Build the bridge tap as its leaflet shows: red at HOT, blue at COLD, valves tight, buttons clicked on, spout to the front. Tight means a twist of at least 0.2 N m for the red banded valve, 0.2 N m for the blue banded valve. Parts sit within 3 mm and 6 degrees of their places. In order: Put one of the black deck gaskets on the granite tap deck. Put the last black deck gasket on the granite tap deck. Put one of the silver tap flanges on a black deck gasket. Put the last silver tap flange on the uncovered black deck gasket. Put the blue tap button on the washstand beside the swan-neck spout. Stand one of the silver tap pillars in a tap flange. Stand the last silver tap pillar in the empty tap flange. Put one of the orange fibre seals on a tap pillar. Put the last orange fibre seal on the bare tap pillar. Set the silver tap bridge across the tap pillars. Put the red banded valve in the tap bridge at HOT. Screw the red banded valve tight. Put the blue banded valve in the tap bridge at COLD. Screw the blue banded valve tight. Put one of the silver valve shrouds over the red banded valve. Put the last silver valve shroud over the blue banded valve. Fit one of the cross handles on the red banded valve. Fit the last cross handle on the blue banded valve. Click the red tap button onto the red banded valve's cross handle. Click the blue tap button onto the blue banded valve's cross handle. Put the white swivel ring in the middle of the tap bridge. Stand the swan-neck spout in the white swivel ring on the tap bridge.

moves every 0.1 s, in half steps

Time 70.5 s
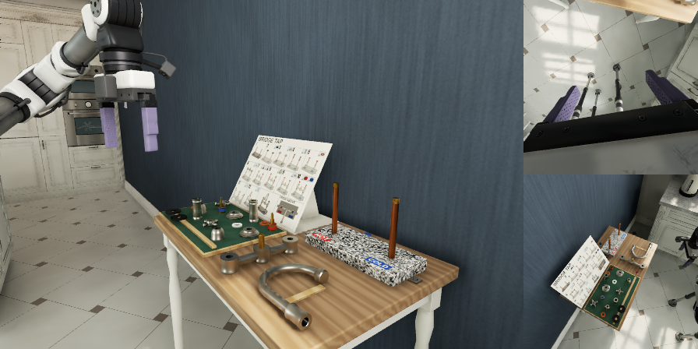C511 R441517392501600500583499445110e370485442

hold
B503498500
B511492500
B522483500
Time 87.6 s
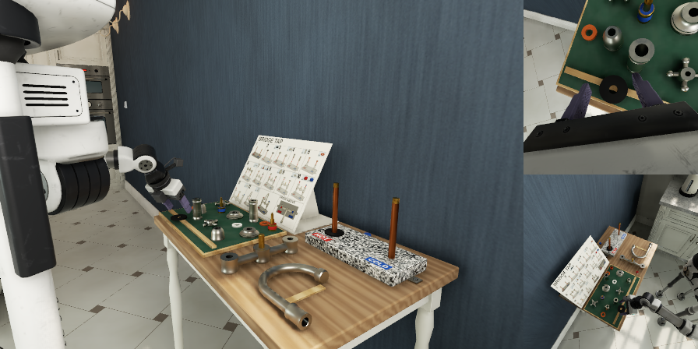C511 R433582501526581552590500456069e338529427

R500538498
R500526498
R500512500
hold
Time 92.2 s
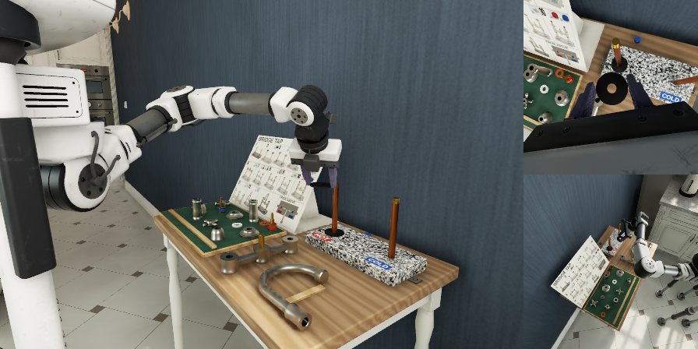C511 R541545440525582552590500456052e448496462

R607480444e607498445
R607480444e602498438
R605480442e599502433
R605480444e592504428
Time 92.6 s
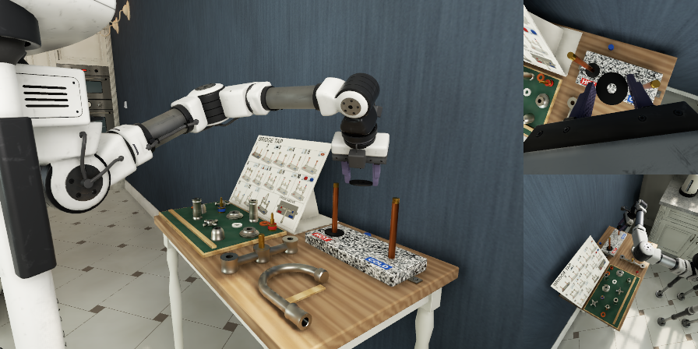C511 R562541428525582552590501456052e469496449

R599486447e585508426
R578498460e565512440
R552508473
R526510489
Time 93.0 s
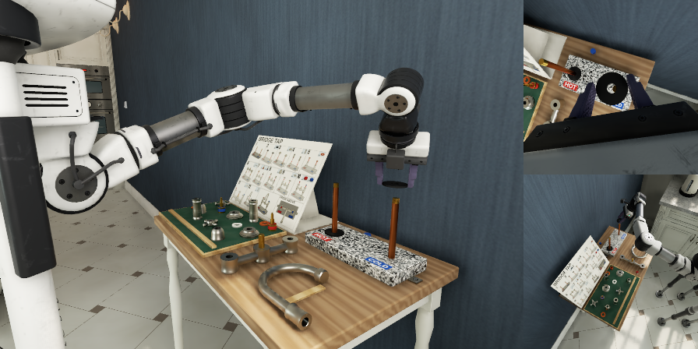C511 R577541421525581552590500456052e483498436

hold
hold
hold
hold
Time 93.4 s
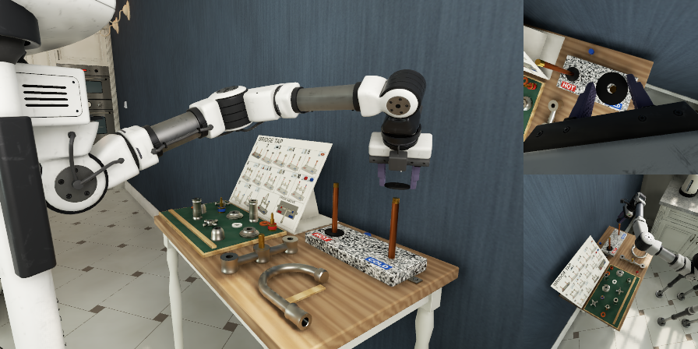C511 R577542420526581552590500456052e484498436

R500512500
R498526500500500498500
R498534500
R498532502
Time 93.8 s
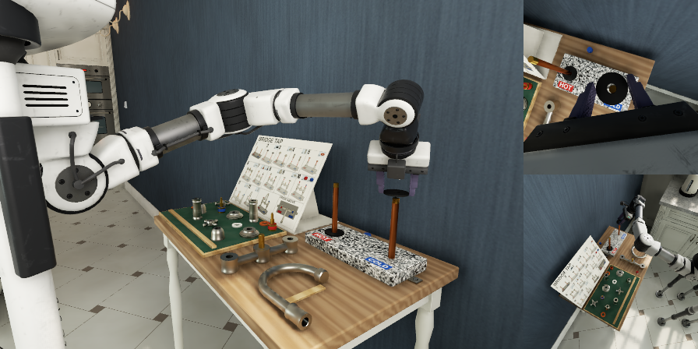C511 R577546420526581552590499456052e484500437

R500530500
R500532500
R500546500
R500562502
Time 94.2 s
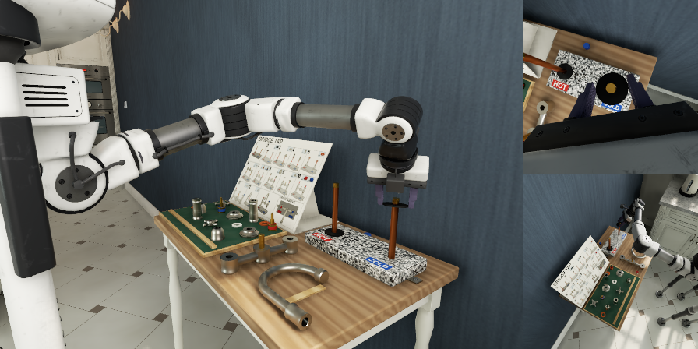C511 R577554420526581552590499456053e484503438

R500572502
R500576502500500500508
R500576500
R500576500
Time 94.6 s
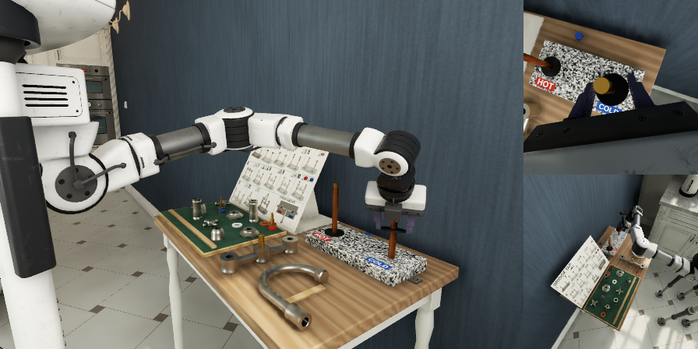C511 R577569420526581552590499456053e485510439

R500574500
R500570500
R500564502e506538501
R500546502498500502512
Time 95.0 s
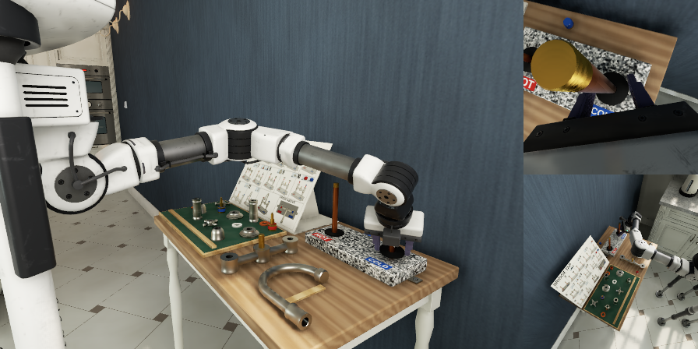C511 R577582420527581553590499456061e487516439

R500518502
R500506502
R500502502
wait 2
R494486493
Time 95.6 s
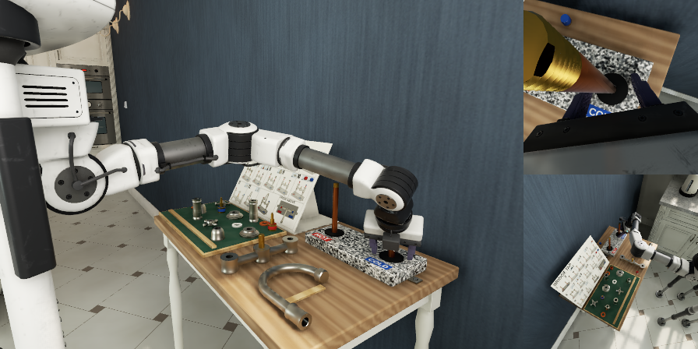C511 R577583420527581553590499456066e487518439

R488466480498500500506
R476436460
R462422453500498500500
R443436469500494502500
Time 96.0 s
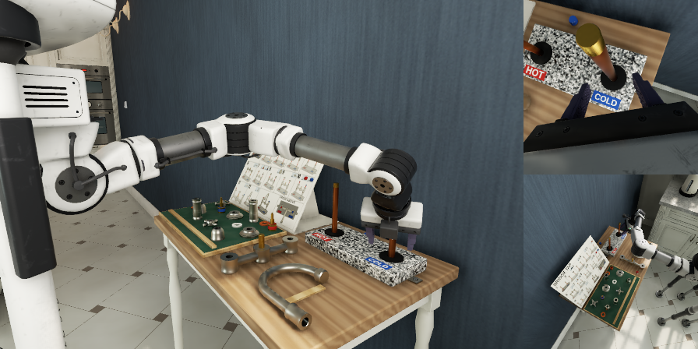C511 R572573414527581552590499456072e486512439

R426464497500488502500
R407488525500484500500
R394502542500482500500e439494559
R389508555500482502500
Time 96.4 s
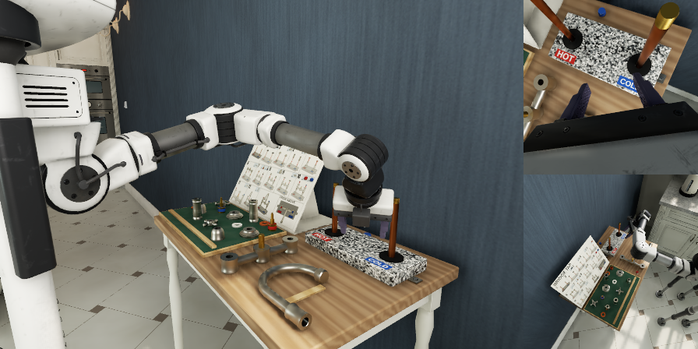C511 R555568417522581555593499464072e477507447

R390510559500480502500
R390508563500480502500
R391508567500480500500
R394508571498480502500e406498552
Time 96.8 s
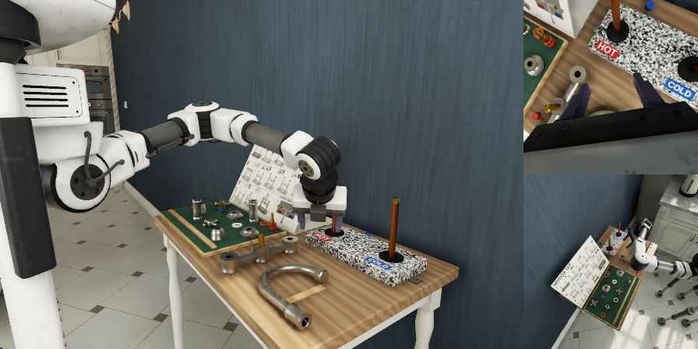C511 R533570429514581557597499477072e461506459

R397510574498480502500e403502546
R401510577500480502500e400502541
R404510581500480500500
R409508584500480500500
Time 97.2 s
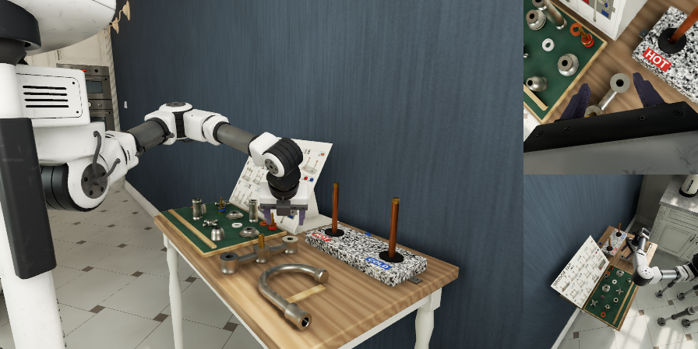C511 R513572445506581558599499490072e441506467

R411506585500480502500
R414508587500482502500
R421510583500482502500e402504510
R440518565500486500500
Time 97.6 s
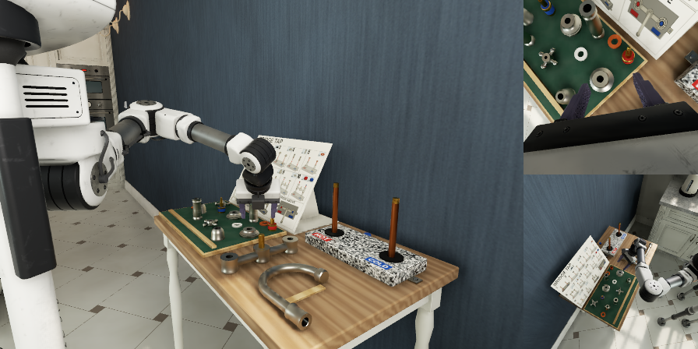C511 R496573463498581558600500503072e419505470

R463522540500492500500
R485518517
hold
hold
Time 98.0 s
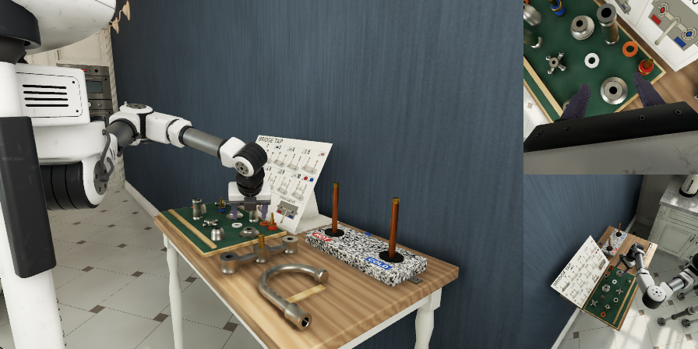C511 R492576468497581558600500506072e414507471

R500500500
hold
R498506500
R498518498
R498534498500498502500
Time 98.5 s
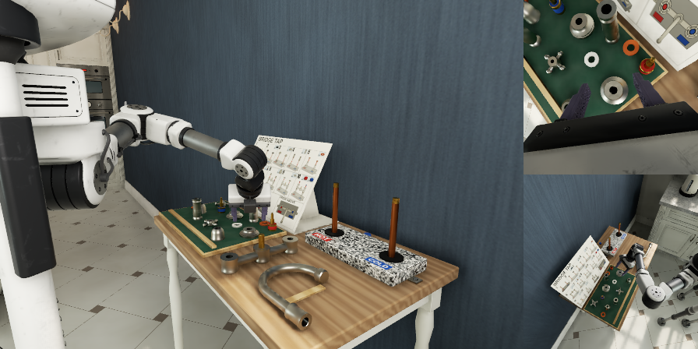C511 R491579468496581558600500506072e414507471

R498548498502498502500
R500548498
R500536498
R500520500
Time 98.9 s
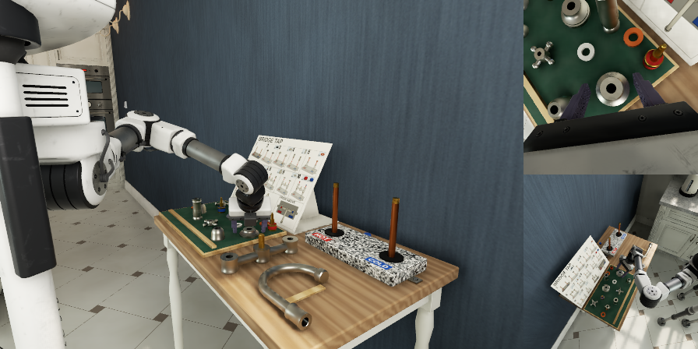C511 R491587468495581559600501507072e417511472

R500510500
hold
R500500500
R500500500500500500460
R500500500500500500460
R500500500500500500460
hold
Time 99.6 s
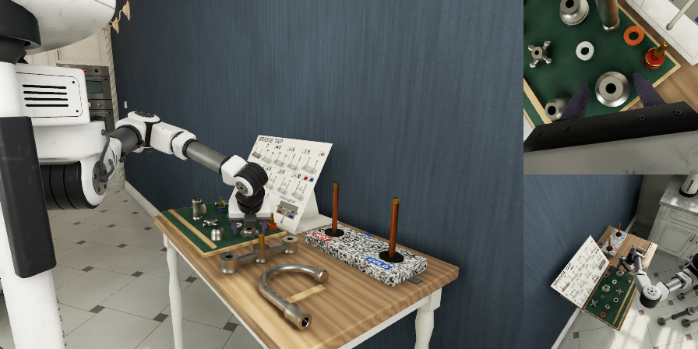C511 R491588468495581559600500507069e417512472

R500500500500500500460
R500500500500500500460
R500500500500500500490
R500500500500500500490
R500500500500500500490
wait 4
R500484500
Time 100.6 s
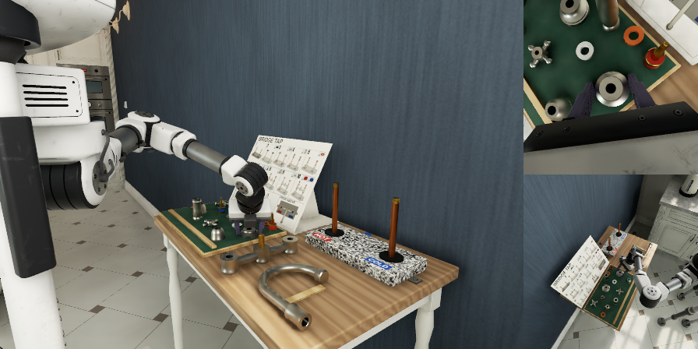C511 R491588467495581559600500507056e417512472

R500462500
R504430499
R510406498e490456490
R525394495e506456489
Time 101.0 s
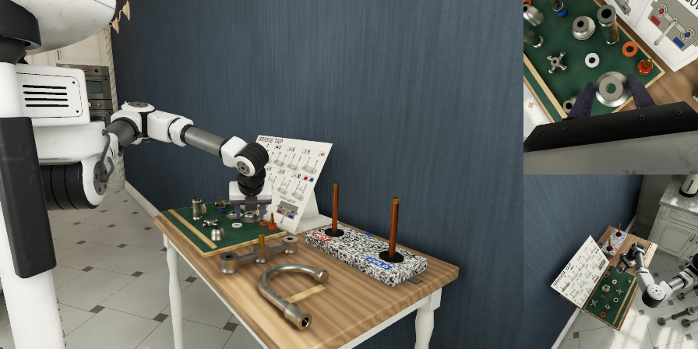C511 R492573467496581559600500507056e415505471

R544400493500500500500
R567414490
R584430489
R597444486
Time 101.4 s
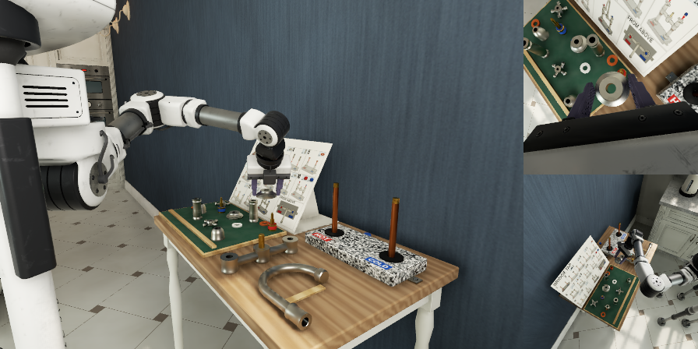C511 R506557465495581559600501507056e425498468

R601452486
R603456483
R603456485
R603454485
